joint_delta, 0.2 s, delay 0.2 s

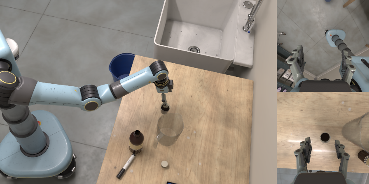R joints 57 19 53 5 -96 26, 658 -462 999, 21 -17 -96, -64 -77 0, 71. L joints 18 147 130 -33 73 -159, 268 331 1287, 0 0 -100, 0 -100 0, 104. Torso joints 497. Camera 80 -999 2307, 31 41 -85, 85 -53 5

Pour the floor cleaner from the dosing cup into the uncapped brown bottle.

R495497469497532508500 L499500499500500500500
